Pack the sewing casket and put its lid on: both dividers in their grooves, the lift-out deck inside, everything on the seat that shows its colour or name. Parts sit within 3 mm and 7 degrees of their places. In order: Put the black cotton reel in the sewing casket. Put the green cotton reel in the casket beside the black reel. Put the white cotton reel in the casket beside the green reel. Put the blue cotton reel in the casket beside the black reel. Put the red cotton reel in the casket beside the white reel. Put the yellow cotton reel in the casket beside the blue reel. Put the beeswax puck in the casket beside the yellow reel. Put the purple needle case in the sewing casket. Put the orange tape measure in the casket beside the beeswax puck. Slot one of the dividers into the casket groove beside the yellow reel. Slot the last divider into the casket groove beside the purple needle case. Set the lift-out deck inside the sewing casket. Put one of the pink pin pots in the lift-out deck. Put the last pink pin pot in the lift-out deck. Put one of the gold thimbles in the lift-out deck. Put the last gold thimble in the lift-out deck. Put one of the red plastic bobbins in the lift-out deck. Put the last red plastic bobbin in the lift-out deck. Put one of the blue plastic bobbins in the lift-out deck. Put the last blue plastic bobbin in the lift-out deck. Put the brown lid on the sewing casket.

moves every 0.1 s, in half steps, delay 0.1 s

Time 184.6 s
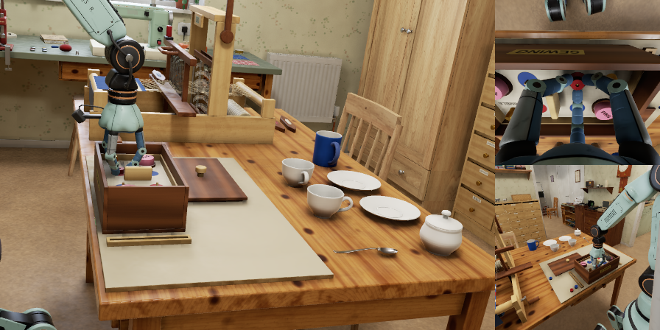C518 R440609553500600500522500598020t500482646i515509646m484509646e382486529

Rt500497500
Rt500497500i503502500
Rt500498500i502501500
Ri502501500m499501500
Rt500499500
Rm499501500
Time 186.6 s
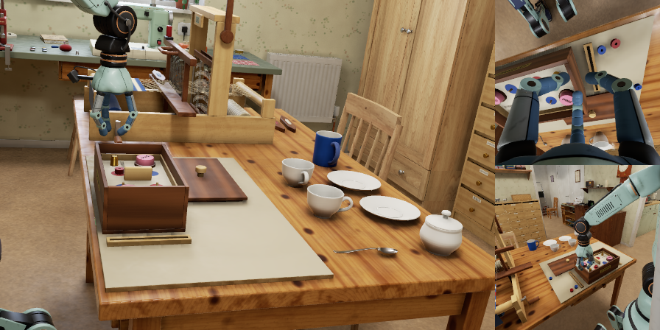C518 R427597584501600499556501583029t500478646i519511646m480512646e382486527

R460558589503538500500
R467572578501532502500
R476574555501520502500
R488568532503510500500
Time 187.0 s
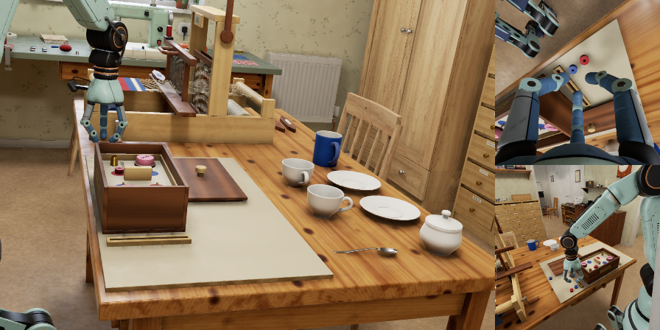C518 R420610600500600498574501568029t500478646i519511646m480512646e391490542

R493552514
R498536504
R498522501
R500510500
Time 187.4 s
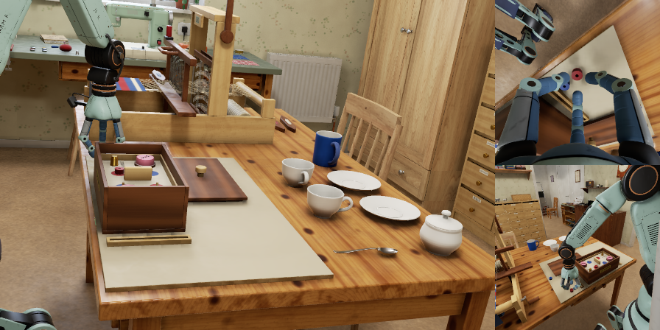C518 R419618602500600500575500567029t500478646i519511646m480512646e394493548

hold
hold
hold
R499506498
R499514498
